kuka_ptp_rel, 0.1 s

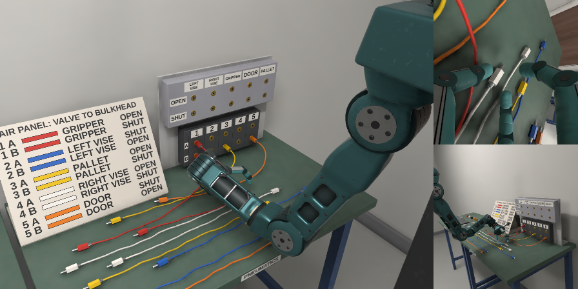R joints -20 15 91 -39 -80 151, 500 -41 35, -1 -83 -56, -87 -28 41, 42, tips 0 -29 152, 25 15 152, -26 15 152. Torso joints 705. Base. Camera -265 531 739, 74 -45 -50, -50 -86 5

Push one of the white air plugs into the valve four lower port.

PTP_REL {A1 0.33, A2 -0.03, A3 -0.67, A4 0.05, A5 0.75, A6 0.19}
GRIP(33.5)
SET_thumb({thumb_x 0.0, thumb_y 1.5, thumb_z 0.0})
SET_index({index_x -0.9, index_y -0.5, index_z 0.0})
SET_middle({middle_x 1.0, middle_y -0.5, middle_z 0.0})
